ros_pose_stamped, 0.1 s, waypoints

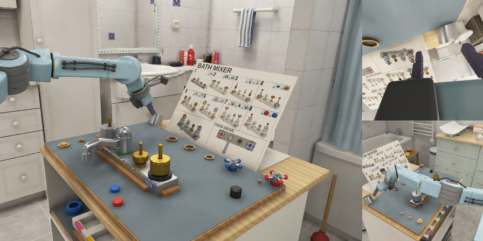R 772 257 897, 57 10 -81, 3 99 14, 70. Base. Camera 188 -541 1179, 64 70 -30, 75 -66 4
pose: {position: {x: 0.7723, y: 0.2569, z: 0.8965}, orientation: {x: 0.034, y: 0.952, z: 0.061, w: 0.298}}
gripper: {position: 0.0696}
base: {forward: 0.0000, left: 0.0000, turn_left: 0.000}

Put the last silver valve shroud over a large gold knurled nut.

pose: {position: {x: 0.8190, y: 0.2933, z: 0.8776}, orientation: {x: -0.031, y: 0.928, z: 0.048, w: 0.368}}
base: {forward: 0.0007, left: 0.0000, turn_left: 0.000}
